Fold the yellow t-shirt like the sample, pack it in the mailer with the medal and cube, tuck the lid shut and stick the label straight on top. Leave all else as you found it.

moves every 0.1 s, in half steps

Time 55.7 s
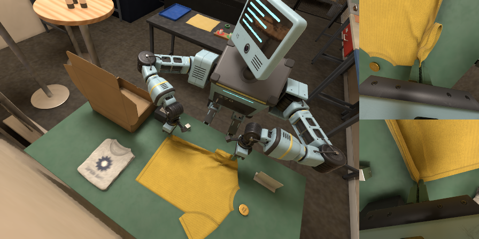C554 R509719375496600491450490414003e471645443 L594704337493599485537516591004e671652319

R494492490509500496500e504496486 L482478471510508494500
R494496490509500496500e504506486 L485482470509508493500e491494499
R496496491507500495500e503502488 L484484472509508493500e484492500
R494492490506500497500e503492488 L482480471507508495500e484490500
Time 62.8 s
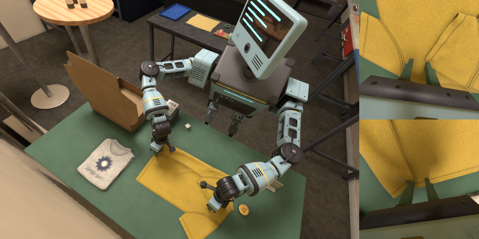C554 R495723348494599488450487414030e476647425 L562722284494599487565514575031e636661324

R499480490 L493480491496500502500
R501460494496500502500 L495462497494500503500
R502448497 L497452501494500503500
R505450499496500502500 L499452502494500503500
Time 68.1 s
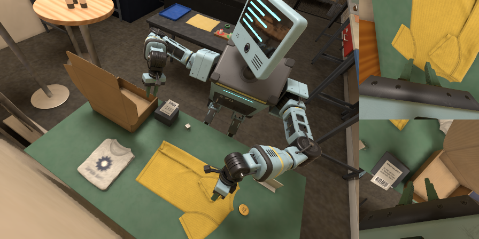C554 R480675411485598484413480456030e479639495 L559691289486595473551530580031e641645323

R525516501497492489500e492542498
R528516496497490489500e491540492
R530514492499490490500e489534487
R532512489498488492500e486532480
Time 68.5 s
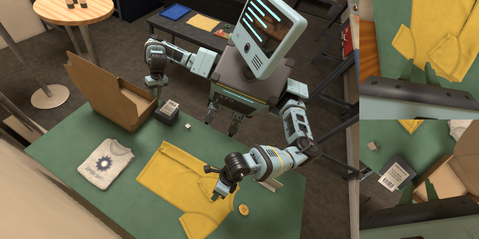C554 R486678411494598481414485451030e477647494 L559691289486595473551530580031e641645323

R533510487498488492500e487532479
R531506486499486495500e487528474
R531506486500486496500e487524471
R532502484500484496500e488518470 Le501496498
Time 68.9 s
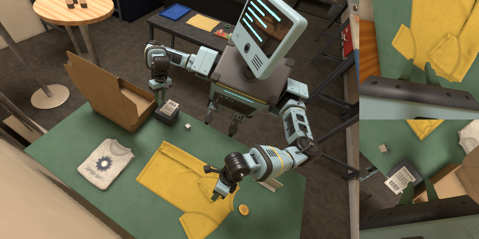C554 R492680408500598480419488443030e474654488 L559691289486595473551530580031e641645323

R532500484501484498500
R531500486500484500500e487512467
R529500487502484501500
R528494488501484503500e491494472
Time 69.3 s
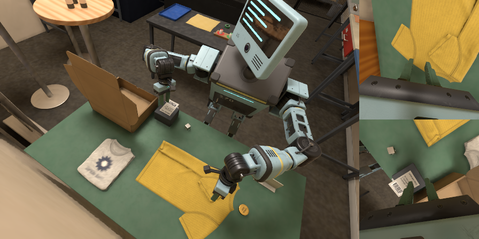C554 R499680405503598481426489434030e472657481 L559691289486595473551530580031e641645323

R528496488501486503500e493486473
R526496492502486504500e493490473
R523496493502486504500e494494471 L500502500
R518494492502486504500e496488472
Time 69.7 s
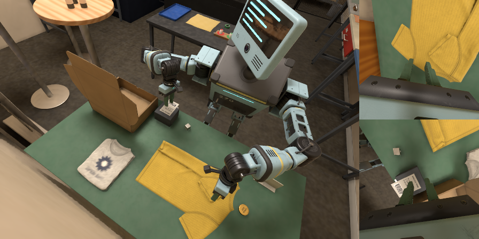C554 R505679403503598483435488425030e470655475 L559691289486595473551530580031e641645323

R517494494503488506500e495486474
R516494496503490506500e495486476
R515494497503490506500e495488481
R513496498503490506500e497488482
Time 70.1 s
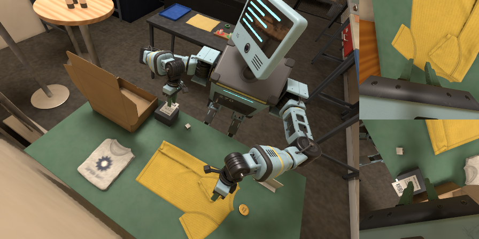C554 R509678402500599485441488420030e470652469 L559691289486595473551530580031e641645323

R511496497501492505500e497490485
R508496498501494505500e499488486 Le498498499
R507496500502494504500
R507496500502494504500
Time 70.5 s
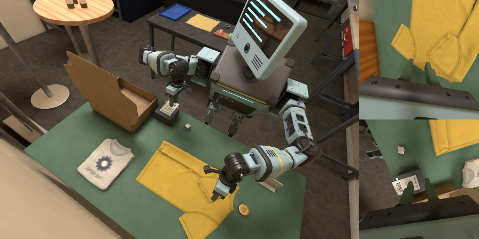C554 R511677401496599487447487416030e469650466 L559691289486595473551530580031e641645323

R504496500502496504500e501490491
R503498499501498503500e501488498
R503498499501498503500
R503498499501498503500
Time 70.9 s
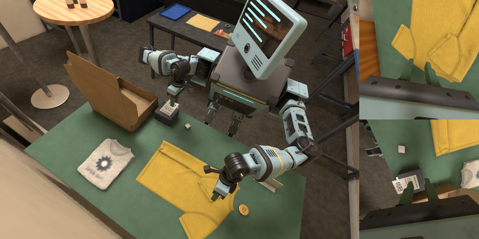C554 R512676401494599488450486415030e469648464 L559691289486595473551530580031e641645323

hold
hold
hold
R505506480500498500500 L508502498501502498500
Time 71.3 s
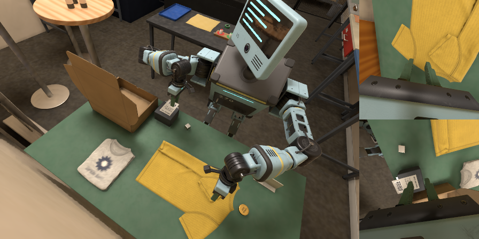C554 R512676401493599488450486414030e469648464 L559691289486595473551530580031e641645323

R510510455501496498503 L517502494504504498503
R516514437503494499500 L523504488507506495500
R518516425503494499500 L529506487509508493500
R521516417503494499500 L530506488509508493500
